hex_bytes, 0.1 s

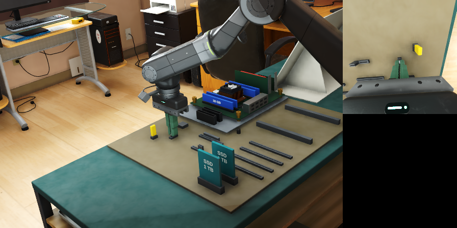R -58 640 1220, 0 100 0, -67 0 74, 2. Base. Camera 670, -4 43 90, 100 10 0

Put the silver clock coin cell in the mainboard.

800800800800800800FFF800800800
